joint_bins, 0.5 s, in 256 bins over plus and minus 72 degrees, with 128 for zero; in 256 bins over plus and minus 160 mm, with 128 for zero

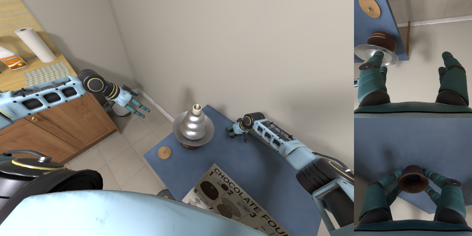R joints 52 31 -72 57 63 -58 -84, 584 -238 787, 20 7 -98, -34 94 0, 42, tips 18 -29 131, 19 30 131, -19 30 131, -19 -30 131. L joints 15 90 -23 120 92 -52 -102, 465 307 1031, 41 -34 -85, 64 77 0, 112, tips 18 66 131, 19 -66 131, -19 -66 131, -19 66 131. Torso joints 773. Base. Camera 125 20 1464, 57 15 -80, 26 -97 0

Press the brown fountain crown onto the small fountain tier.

128 128 128 127 128 128 128 108 128 126 128 128 130 128 128 130 128 128 135 128 128 128 128 128 128 128 128 255 128 128 128 128 128 128 128 128 128 128 128 128 128 128 128 128
